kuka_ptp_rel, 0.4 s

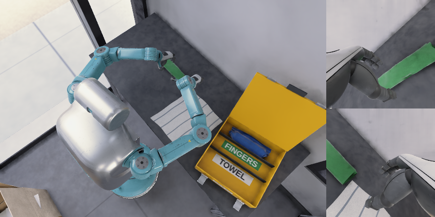R joints 88 19 -81 85 45 -78 66, 617 -53 132, 1 1 -100, 100 3 1, 72, tips 15 4 125, 21 91 126, 4 91 126. L joints 78 36 -67 95 43 -78 54, 615 170 132, 2 0 -100, -100 2 -2, 72, tips 15 -3 124, 21 -91 126, 4 -90 125. Torso joints 263. Base. Camera 78 -438 1339, 24 31 -92, 73 -68 -4

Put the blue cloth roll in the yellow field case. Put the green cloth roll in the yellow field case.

R: PTP_REL {A1 -1.21, A2 -12.06, A3 -2.63, A4 -14.67, A5 -2.46, A6 2.47, A7 2.93}
R: GRIP(75.0)
L: PTP_REL {A1 -2.09, A2 2.73, A3 0.67, A4 -9.79, A5 4.53, A6 10.29, A7 -12.31}
L: GRIP(75.0)
